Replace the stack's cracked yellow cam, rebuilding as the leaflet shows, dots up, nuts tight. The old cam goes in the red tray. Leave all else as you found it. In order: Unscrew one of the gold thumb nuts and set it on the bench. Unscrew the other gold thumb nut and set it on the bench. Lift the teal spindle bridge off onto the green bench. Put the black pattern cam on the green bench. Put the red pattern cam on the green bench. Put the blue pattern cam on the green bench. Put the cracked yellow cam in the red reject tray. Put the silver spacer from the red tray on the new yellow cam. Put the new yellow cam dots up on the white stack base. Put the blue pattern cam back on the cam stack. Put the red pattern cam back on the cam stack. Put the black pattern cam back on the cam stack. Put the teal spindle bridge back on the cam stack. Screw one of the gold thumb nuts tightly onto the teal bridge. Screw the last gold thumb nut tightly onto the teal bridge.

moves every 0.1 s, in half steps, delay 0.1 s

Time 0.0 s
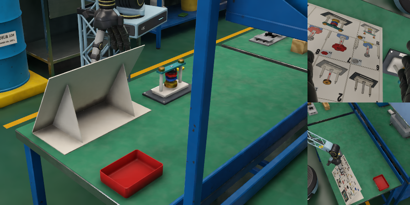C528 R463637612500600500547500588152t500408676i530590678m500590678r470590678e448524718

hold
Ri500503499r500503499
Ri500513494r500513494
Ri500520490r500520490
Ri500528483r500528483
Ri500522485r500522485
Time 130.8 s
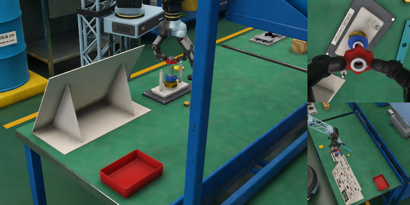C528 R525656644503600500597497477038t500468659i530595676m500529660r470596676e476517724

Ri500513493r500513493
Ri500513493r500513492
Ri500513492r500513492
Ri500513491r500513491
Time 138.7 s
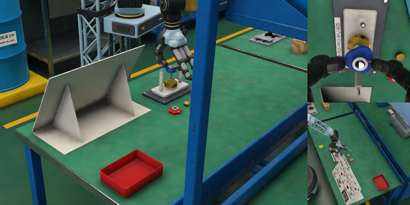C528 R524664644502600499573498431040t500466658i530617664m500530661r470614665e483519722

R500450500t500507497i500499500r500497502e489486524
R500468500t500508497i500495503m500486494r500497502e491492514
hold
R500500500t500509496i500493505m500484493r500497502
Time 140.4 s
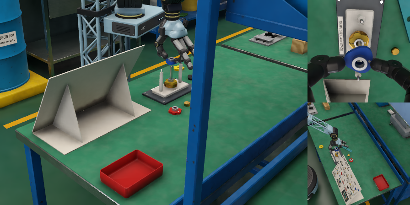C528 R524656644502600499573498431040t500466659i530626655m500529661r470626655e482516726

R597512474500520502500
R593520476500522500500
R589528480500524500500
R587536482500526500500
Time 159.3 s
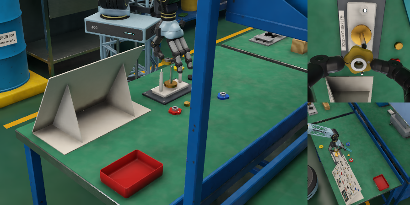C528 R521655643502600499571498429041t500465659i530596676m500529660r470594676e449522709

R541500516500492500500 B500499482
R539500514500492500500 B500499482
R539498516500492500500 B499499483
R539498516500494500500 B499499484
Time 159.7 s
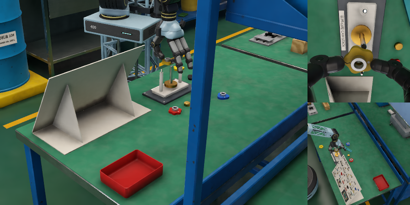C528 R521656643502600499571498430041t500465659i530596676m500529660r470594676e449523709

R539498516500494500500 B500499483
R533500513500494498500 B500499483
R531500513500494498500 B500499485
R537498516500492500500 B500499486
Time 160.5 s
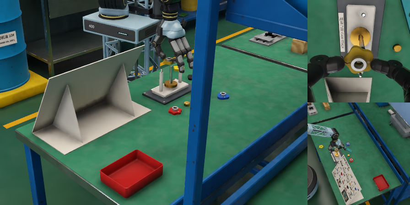C528 R522655643502600499572498430041t500465659i530596676m500529660r470594676e447524708

R529500513500496500500 B499499488
R527498515500494500500 B500499488
R522498511 B500499488
R522500509500496500500 B500499490
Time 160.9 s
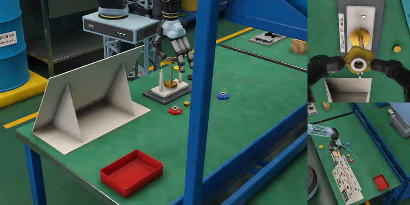C528 R522655644502600499572498431041t500465659i530596676m500529660r470594676e447524708

R526500511500496500500 B500499491
R524498511500494500500 B500499491
R520500509 B499499491
R518500509500496500500 B499499492
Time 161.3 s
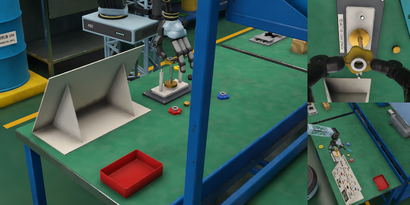C528 R523655644502600499572498431041t500465659i530596676m500529660r470594676e447525707

R516500507 B500499492
R516498505500496498500 B500499493
R516500507 B500499494
R516498509500496500500 B500499495
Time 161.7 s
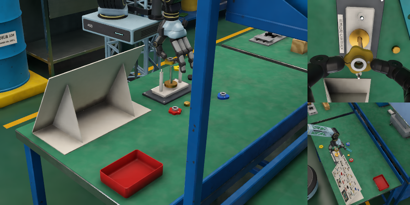C528 R524655644502600499573498431041t500465659i530596676m500529660r470594676e447525707

R512500505 B500499495
R510500504500498500500 B500499496
R510500506 B500499496
R510498506500498500500 B500499496
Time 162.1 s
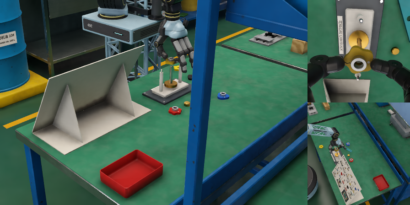C528 R524655644502600499573498431041t500465659i530596676m500529660r470594676e447525707

R506500504
R506500504 B500499498
R506500504500498500500
R506498502
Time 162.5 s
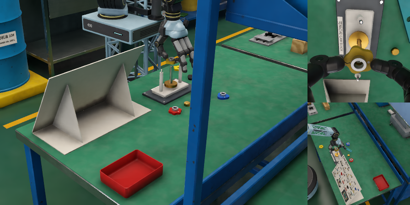C528 R525655645502600499573498431041t500465659i530596676m500529660r470594676e447525707

R502498500
R496500498500502500500
R494500500 B501499500
R500500504 B503499500
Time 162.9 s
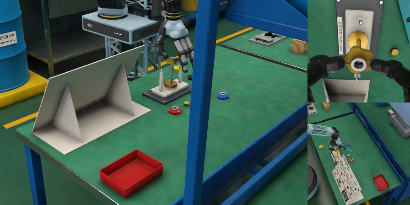C528 R525655644502600500573498431041t500465659i530596676m500529660r470594676e447525707

R504498508 B504499500
R506500508 B504499501
R510500512 B505499502
R512500511 B507499502
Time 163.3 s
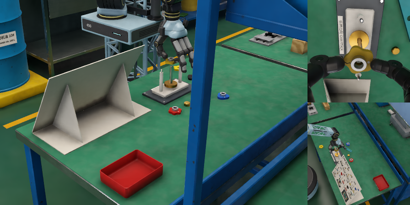C528 R524655644502600499572498431041t500465659i530596676m500529660r470594676e446525706

R510498512 B508499502
R511498514 B508499502
R513498517 B509499502
R513500517 B510499502
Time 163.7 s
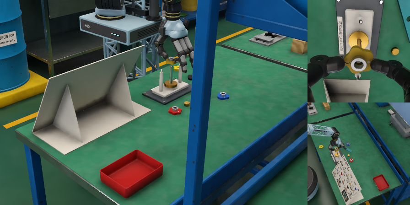C528 R525655645502600499572498431041t500465659i530596676m500529660r470594676e446525705

R513500515 B511499502
R515500519 B512499502
R517498521e502498504 B512499502
R517500521500498500500 B513500503
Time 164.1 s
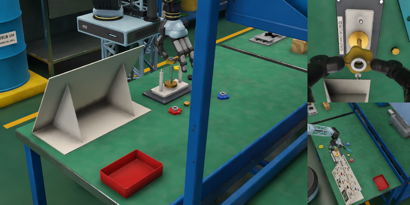C528 R524655644502600499572498431041t500465659i530596676m500529660r470594676e445524702

R519500523 B514500503
R521500523 B515500503
R521498523 B515500503
R523498525 B515500504
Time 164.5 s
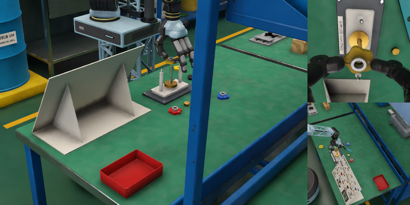C528 R524656644501600499573498431041t500465659i530596676m500529660r470594676e443523699

R523498527 B516500504
R521500527 B517500504
R521500527 B517500504
R521500527 B517500504
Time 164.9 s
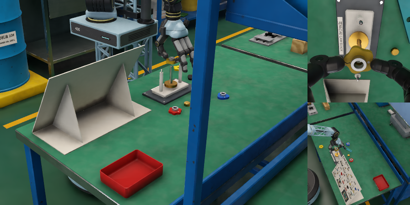C528 R525655645501600499573498431041t500465659i530596676m500529660r470594676e441522695

R523498529 B518500504
R523498529 B519500504
R523500529 B518500504
R523500529 B518500504
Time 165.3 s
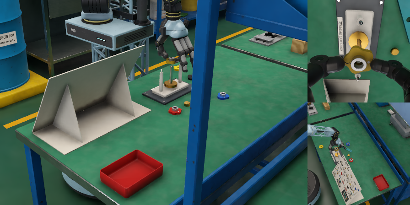C528 R525655645502600499573498431041t500465659i530596676m500529660r470594676e440521691

R523500531 B518500503
R521498529 B519500503
R523500529 B519500504
R525498529 B519500504
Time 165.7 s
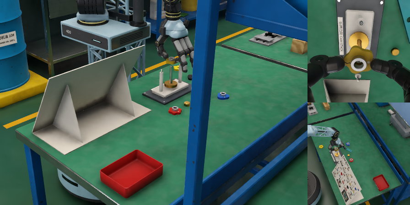C528 R525655645501600499573498431041t500465659i530596676m500529660r470594676e438520687

R523500527 B518500504
R523498527e508500502 B518500503
R523498529 B518500503
R521500527 B518500503
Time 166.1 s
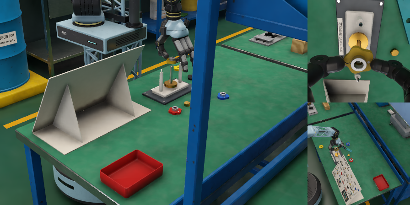C528 R525655645502600499573498432041t500465659i530596676m500529660r470594676e437520682

R521500527 B517500503
R521500527 B517500502
R519498525 B516501502
R517498523 B516501502
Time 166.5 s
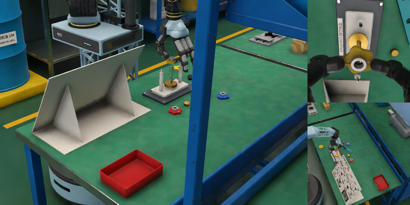C528 R525655645501600499573498432041t500465659i530596676m500529660r470594676e435520678

R519500525500500498500 B516501501
R517500521 B515500500
R513500519500502500500 B514500500
R515500521 B514500500
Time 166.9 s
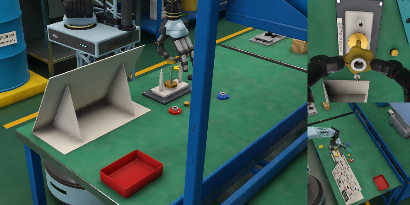C528 R525655645502600499573498432041t500465659i530596676m500529660r470594676e434520674

R517500521 B513501500
R515500517 B512500500
R515498519 B511500499
R513498515 B511500499
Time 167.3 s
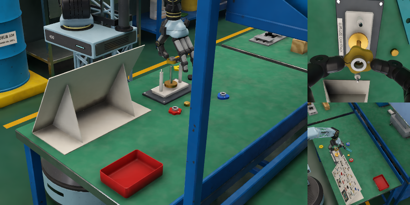C528 R525655645502600499573498431041t500465659i530596676m500529660r470594676e433519671

R511500514 B510500500
R511500516i500499500m500476487 B509500500
R511500516 B508500500
R508498512 B507500499
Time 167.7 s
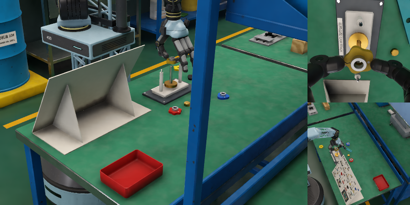C528 R525655645502600499573498431041t500465659i530595676m500529660r470594676e432519668

R506500506 B506500499
R506500506 B505500499
R506500508 B504500500
R504498508 B504500500
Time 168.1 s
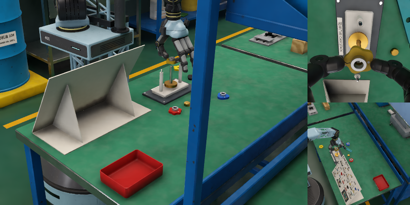C528 R525655645502600499573498431041t500465659i530594676m500529660r470594676e432520667

R502498506
hold
R498500498
R496500496
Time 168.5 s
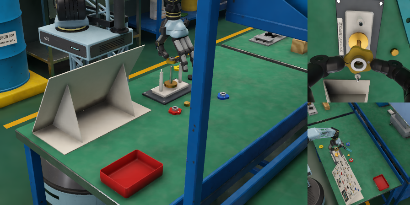C528 R525655645502600499573498431041t500465659i530594676m500529660r470594676e432519666

R494500492 B501500501
B501500502
B500500504
R498500498 B500500505
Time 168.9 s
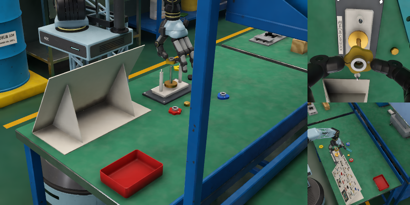C528 R525655644502600499573498432041t500465659i530594676m500529660r470594676e431519666

R496498498500502500500 B501500506
R494500494 B501500507
R494500494500502500500 B501500508
R494500494500502500500 B501500509
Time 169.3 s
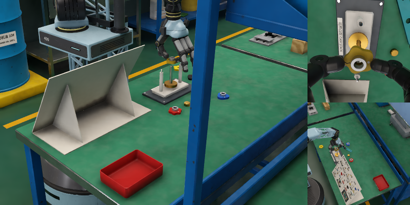C528 R525655645502600499573498432041t500465659i530594676m500529660r470594676e432519666

R492498490500504500500 B501500510
R490498488500504500500 B501500511
R490500488500504500500 B501500511
R488500489500504500500 B502500512
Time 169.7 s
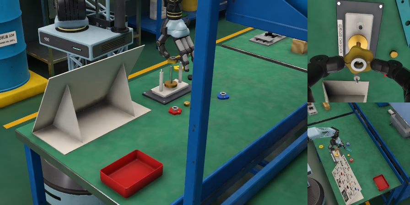C528 R526655646502600499574498432041t500465659i530594676m500529660r470594676e433519666

R485500487500504500500 B502500513
R485498485500504500500 B502500515
R485498485500504500500e488500495 B502500515
R483498483500506500500e488500495 B502500516
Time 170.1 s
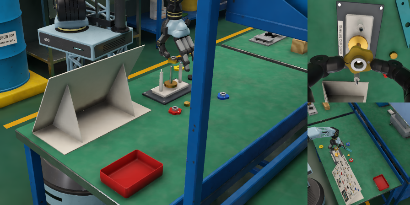C528 R527655647502600500574498433041t500465659i530594676m500529660r470594676e433519666

R481500481500506500500e488498497 B502500516
R483500481498506500500e488498501 B502500517
R481500479498506500500e488498501 B502500518
R479500479500506500500e488496501 B502501519
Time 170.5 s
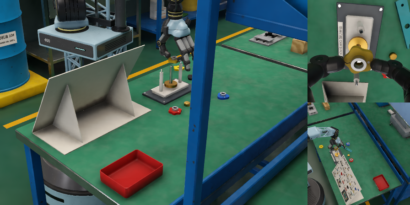C528 R527655647502600499575498433041t500465659i530594676m500529660r470594676e434518665

R479498479500506500500 B502501520
R479498477500508500500 B503501521
R477498475500508500500 B503501521
R477500473500508500500 B503501521
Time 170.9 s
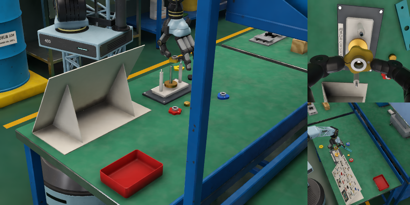C528 R528655648502600499575498434041t500465659i530594676m500529660r470594676e435518666

R475500473500508500500 B502501522
R475500473500508500500 B503501523
R475500471500508500500 B503501523
R473500469500510500500 B503501523
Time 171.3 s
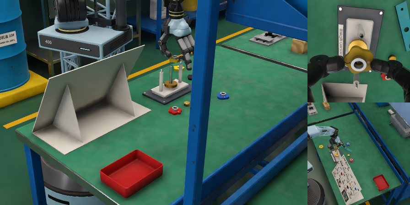C528 R528655649502600499576498435041t500465659i530594676m500529660r470594676e436517666

R473500469500510500500 B502501524
R473498471500510500500 B503501525
R473498469500508502500 B503501525
R471498467500508502500 B503501525
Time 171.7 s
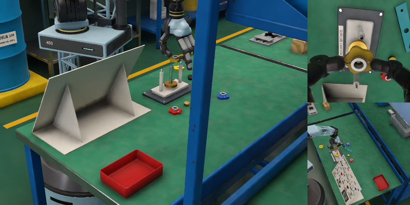C528 R529655650502600499576498435041t500465659i530594676m500529660r470594676e437516667

R471500467500510500500 B503501525
R471500467498510500500 B503501526
R471500465500510500500 B503501526
R471500467500510500500 B503501526
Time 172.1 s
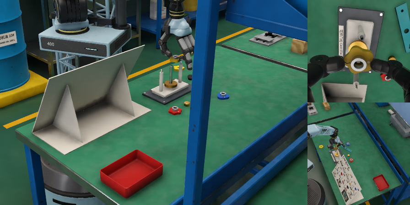C528 R529655650502600499576498435041t500465659i530594676m500529660r470594676e438515667

R469500465500510500500 B503501526
R469498465500510500500 B503501526
R469498465500510500500e478498495 B503501527
R469500465500510500500 B503501527
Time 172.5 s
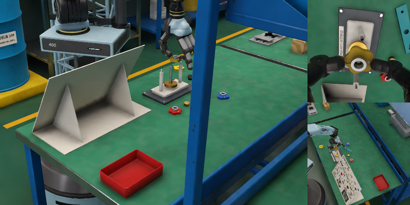C528 R529655650502600500576498435041t500465659i530594676m500529660r470594676e439514668

R469500465498512500500 B503501527
R470498463498512500500 B503501527
R471498465500510502500 B503501527
R468500463500510502500 B503501526
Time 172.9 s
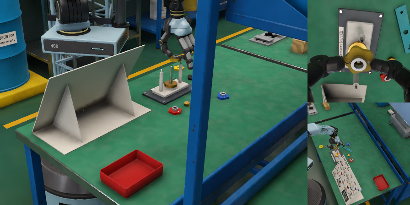C528 R529655651502600499576498435041t500465659i530594676m500529660r470594676e440513669

R468500463500510500500 B503501526
R469500465500510500500 B503501526
R469500465500510500500 B503501527
R469500465500510500500 B503501526
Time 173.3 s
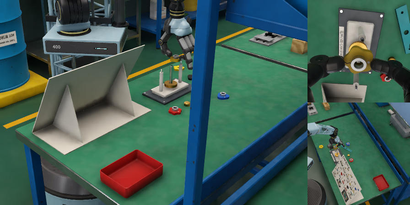C528 R529655651502600499576498436041t500465659i530594676m500529660r470594676e441512669

R469498465500510500500 B503501526
R470498463500510500500 B503501525
R470500463500512500500 B503501525
R471500465500510500500 B503501524
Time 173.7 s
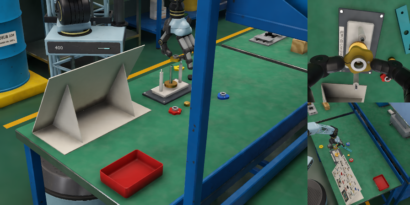C528 R529655650502600499577498436041t500465659i530594676m500529660r470594676e442511670

R471500467500510500500 B502501524
R471500467498510500500 B502501524
R471500467498510500500 B502501524
R473498469500508500500 B503501524
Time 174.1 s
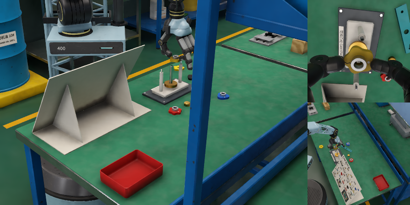C528 R529656650502600499576498435041t500465659i530594676m500529660r470594676e442510671

R475498469500508502500 B503501522
R475500467500510502500 B503501521
R473500467500510500500 B502501521
R473500469500508500500 B502501521
